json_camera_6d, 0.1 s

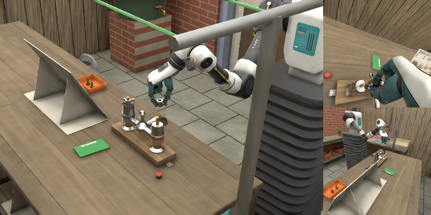R -8 -23 1444, -1 86 51, -99 6 -12, 9, tips 15 29 124, 16 62 125, 6 45 63, -10 43 56, -22 42 51. Base. Camera 949, 2 -86 -51
{"arm": {"position": [-0.008, -0.023, 1.444], "rotation": [0.133, 0.507, -0.852, -0.991, 0.057, -0.120], "gripper": 0.009, "thumb": [0.015, 0.029, 0.124], "index": [0.016, 0.062, 0.125], "middle": [0.006, 0.045, 0.063], "ring": [-0.010, 0.043, 0.056], "little": [-0.022, 0.042, 0.051]}, "base": [0.000, 0.000, 0.000]}

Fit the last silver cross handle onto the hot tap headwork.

{"arm": {"position": [-0.012, -0.021, 1.440], "rotation": [-0.027, 0.511, -0.859, -0.999, -0.032, 0.013], "gripper": 0.000, "thumb": [0.017, 0.047, 0.119], "index": [0.018, 0.045, 0.119], "middle": [0.006, 0.045, 0.063], "ring": [-0.010, 0.043, 0.056], "little": [-0.022, 0.042, 0.051]}, "base": [0.000, 0.000, 0.000]}
